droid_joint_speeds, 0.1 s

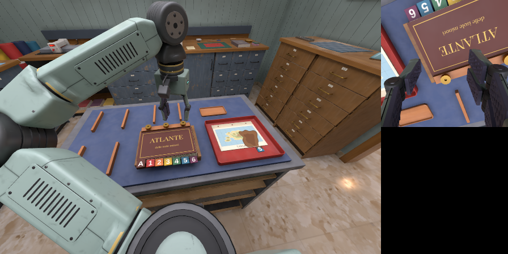R joints -60 111 58 114 56 109 136, 583 -19 1070, 0 0 -100, 35 94 0, 60. Torso joints 619. Base. Camera 236 -13 1351, 70 -11 -71, -16 -99 0

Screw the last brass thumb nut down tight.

done
